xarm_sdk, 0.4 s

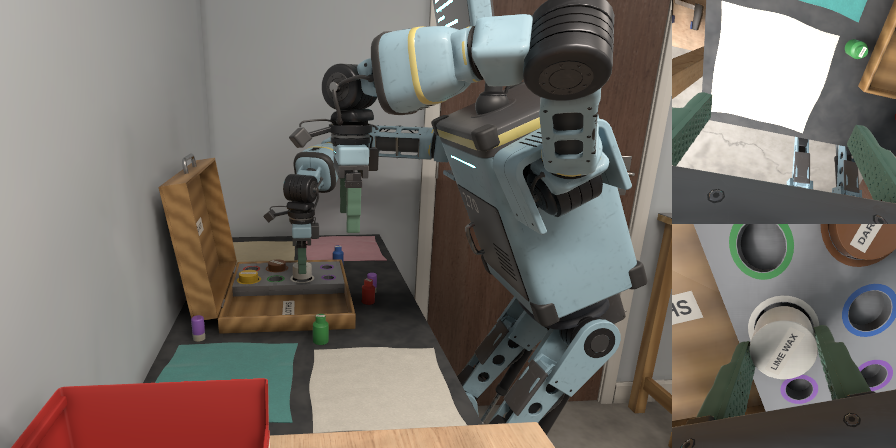R 528 -123 873, 0 0 -100, 0 -100 0, 49. L 446 288 1121, 0 0 -100, 0 -100 0, 110. Base. Camera 526 1061 1332, -7 -96 -28, -100 7 0
right.set_servo_cartesian([527.7, -123.3, 873.4, 179.7, -0.1, -0.1])
right.set_gripper_position(375)
left.set_servo_cartesian([446.2, 287.5, 1121.0, 180.0, -0.1, 0.1])
left.set_gripper_position(850)
base.move(0.0, 0.0, 0.0)

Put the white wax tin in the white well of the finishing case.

right.set_servo_cartesian([527.7, -123.1, 864.8, 179.7, -0.1, 0.0])
right.set_gripper_position(348)
base.move(-0.2, 0.1, 0.0)
